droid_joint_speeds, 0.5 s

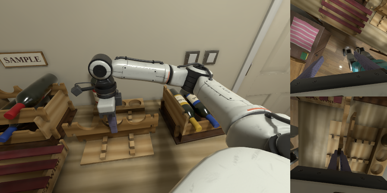R joints 84 42 -75 100 87 -101 1, 469 -200 122, 0 0 -100, 83 -56 0, 12. L joints -9 126 44 109 136 -103 42, 320 300 359, 0 0 -100, 0 -100 0, 128. Torso joints 381. Base. Head -43 34. Camera 135 -60 508, 61 -56 -56, -68 -73 0

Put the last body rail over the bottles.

[0.05, 0.08, 0.05, -0.02, 0.05, -0.07, -0.09, 1.00, 0.00, 0.00, 0.00, 0.00, 0.00, 0.00, 0.00, 0.00, 0.000, 0.000, 0.000, 0.000, 0.00, 0.00]
